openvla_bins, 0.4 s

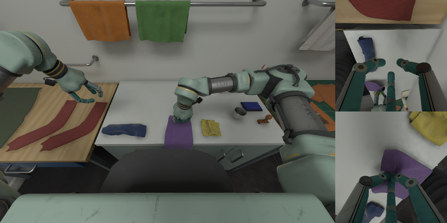R 68 44 586, 0 50 87, 1 87 -50, 1, tips 0 -12 147, 4 4 147, -6 4 147. L -332 -74 509, 18 39 91, -52 -74 42, 30, tips 0 23 147, 20 -12 147, -20 -12 147. Base. Head 0 52. Camera 973, 0 -62 -79

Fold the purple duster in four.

127 109 146 131 128 128 23 128 128 128 128 128 128 128 128 128 128 128 128 128 128 128 54 128 128 128 128 128 128 128 128 128 128 128 128 128 128
